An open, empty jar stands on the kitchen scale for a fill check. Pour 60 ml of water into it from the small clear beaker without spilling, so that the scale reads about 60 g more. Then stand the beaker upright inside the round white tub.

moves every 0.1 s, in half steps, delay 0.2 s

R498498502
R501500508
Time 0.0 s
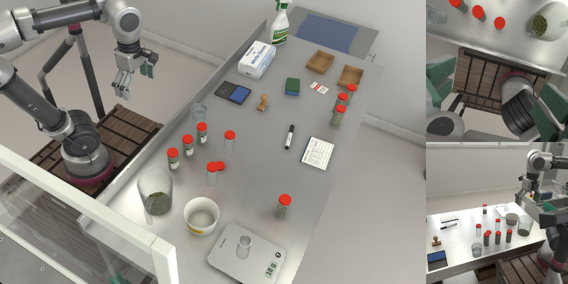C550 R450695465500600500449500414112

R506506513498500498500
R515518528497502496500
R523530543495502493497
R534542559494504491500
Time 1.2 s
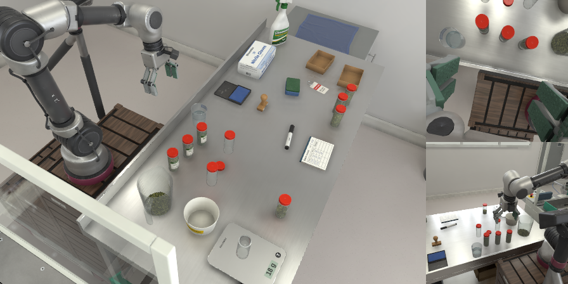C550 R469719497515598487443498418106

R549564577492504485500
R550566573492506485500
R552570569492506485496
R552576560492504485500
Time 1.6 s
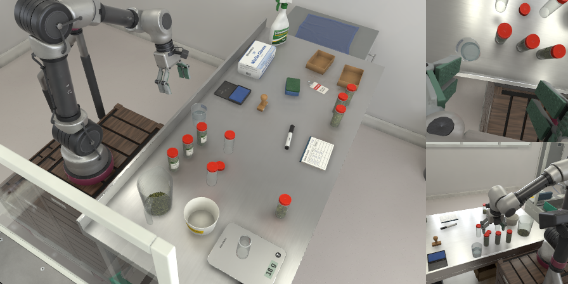C550 R480733513523595480439498420103

R551580555491504483500
R548578537494506485500
R539572518494504485500
R529556501494502489500
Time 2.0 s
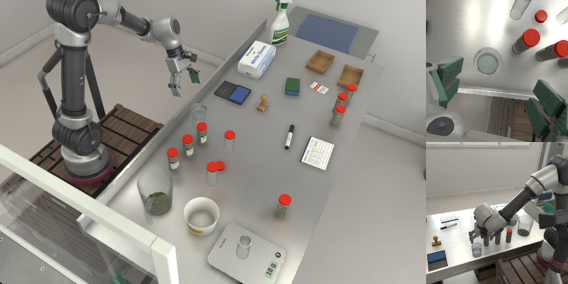C550 R490749523531591472436498423099

R517538495497502492500
R509518492
hold
R498498498500500498500
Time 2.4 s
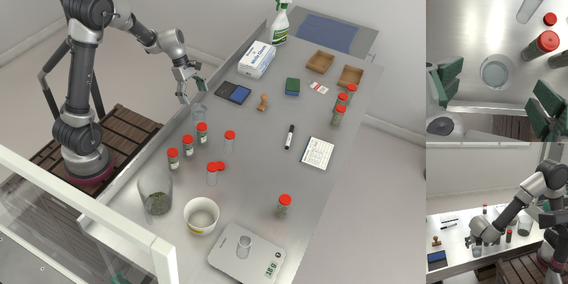C550 R495758523535589469435499424099

hold
hold
hold
hold
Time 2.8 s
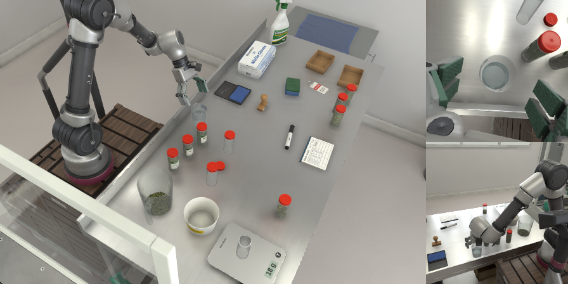C550 R495758523535588469435500424099

R496494499
hold
R496494499
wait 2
R498498500500500500485
R498504498
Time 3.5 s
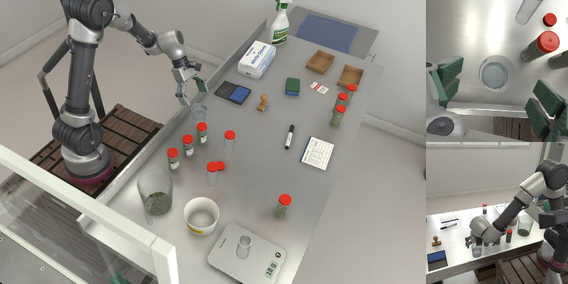C550 R494758523535588469435500424099

R499512496
R503526491
R508538487
R514544484
R514542484
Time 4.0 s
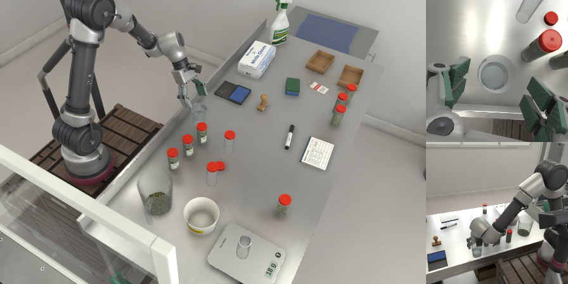C550 R495762522535588469435500424084

R510532488
R507518493
R501508496
hold
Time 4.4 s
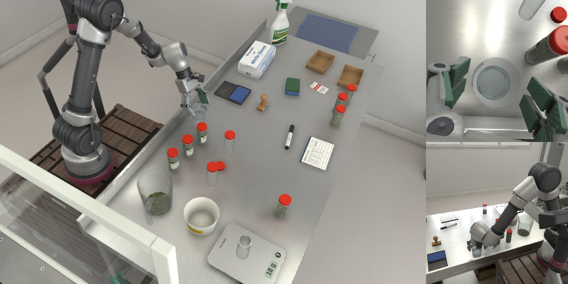C550 R498770519535588469435499424084

hold
R498496500500500500479
hold
hold
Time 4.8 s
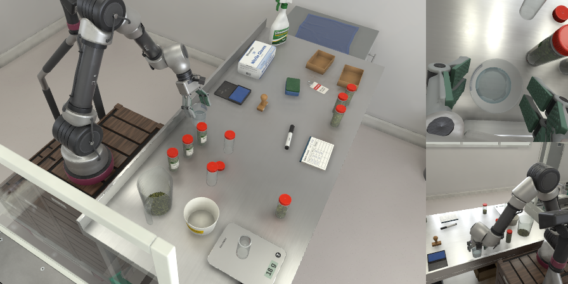C550 R498771519535588469435500424084

hold
hold
hold
hold
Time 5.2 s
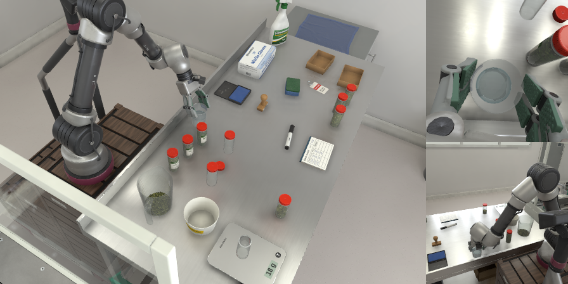C550 R498771519535588469435499424068

R498496500500500498493
R498496498500500498504
hold
hold
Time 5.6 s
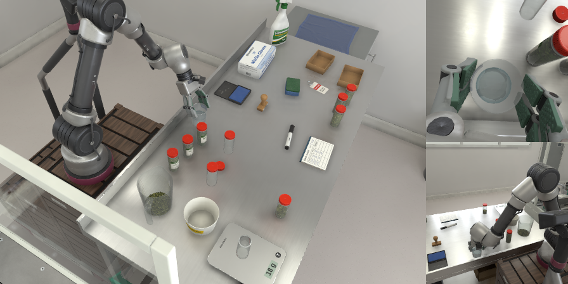C550 R498771519536588469435500424068

hold
hold
hold
R496486501
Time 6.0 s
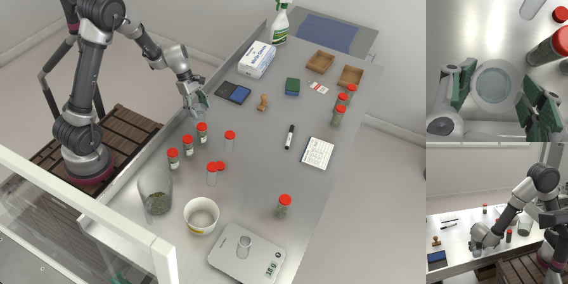C550 R498771519536588469435500424068

R496470501
R496442501
R498418498
R497396494500500502500
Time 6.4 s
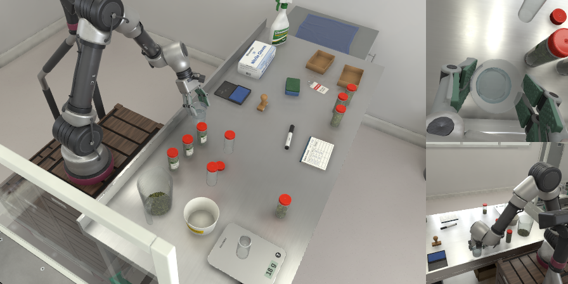C550 R498766519536588469435500424068

R500386486500498502500
R502390461499496504500
R506406434499492506500
R509436407500488510500
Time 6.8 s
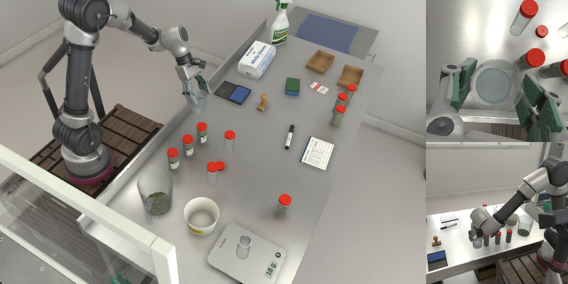C550 R499745515535589470436499423068

R513462391500486510500
R513482382498486512500
R513490380498486512500
R513494380498486512500
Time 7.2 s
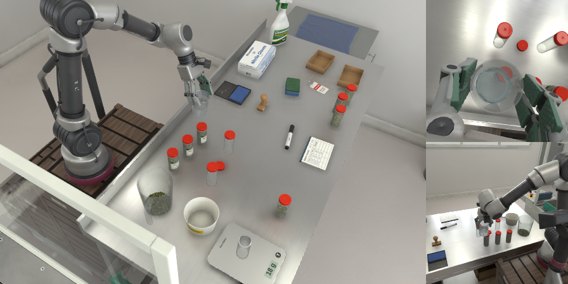C550 R502736495530592474444495417068

R513494380498486511500
R513494380498486512500
R513492380498486512500
R513492380498486512500
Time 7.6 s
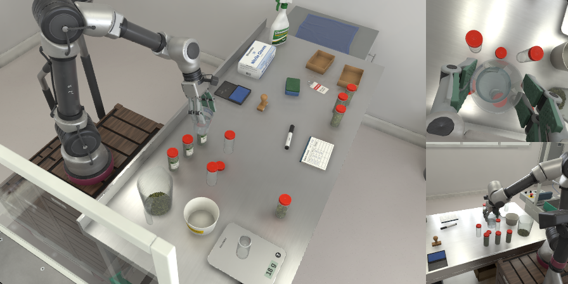C550 R505736471525594477453491412068

R513494380498486512500
R515494380498486512500
R515494380496484513500
R515492378496484513500
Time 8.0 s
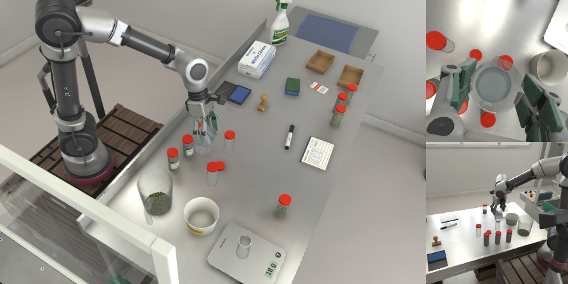C550 R508735447518596480464487408068

R513494378498486512500
R515494380498486512500
R515494380498486512500
R515494380496486515500
